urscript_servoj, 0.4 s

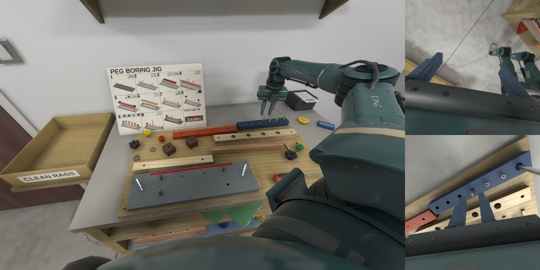R joints 99 74 -112 54 -80 80 -159, 419 -649 94, 0 0 -100, -67 -74 1, 24. L joints 47 114 -32 108 111 -101 4, 271 514 289, 0 0 -100, 0 -100 0, 110. Torso joints 426. Base. Head -36 42. Camera 97 -49 501, 60 -44 -67, -59 -81 0
servoj([1.7262, 1.2974, -1.9624, 0.9508, -1.4005, 1.4022, -2.7793]) # right
rq_move(199) # right
servoj([0.8227, 1.9830, -0.5587, 1.8782, 1.9333, -1.7671, 0.0764]) # left
rq_move(0) # left
set_torso([0.426])
set_base([0.000, 0.000, 0.0000])
set_head([-0.6261, 0.7315])

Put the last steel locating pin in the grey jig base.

servoj([1.6380, 1.2793, -1.9668, 0.9300, -1.3598, 1.3206, -2.7889]) # right
servoj([0.8234, 1.9837, -0.5602, 1.8783, 1.9335, -1.7663, 0.0757]) # left
set_base([0.000, 0.000, -0.0001])
